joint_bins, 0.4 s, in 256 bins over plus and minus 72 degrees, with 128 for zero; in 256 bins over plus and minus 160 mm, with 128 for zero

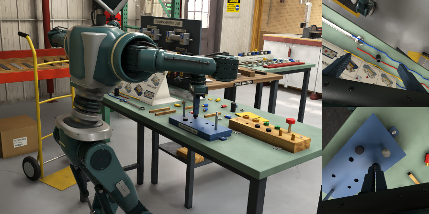R joints 87 54 -96 122 -96 84 -81, 375 -197 62, 0 0 -100, 50 87 0, 5. L joints 103 94 -87 134 -79 102 -120, 280 361 174, -1 0 -100, -32 95 0, 110. Torso joints 420. Base. Camera -628 -1303 506, 57 77 -28, 81 -59 3

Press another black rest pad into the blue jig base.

123 127 125 126 123 124 127 17 128 127 128 127 128 128 128 255 128 128 128 128
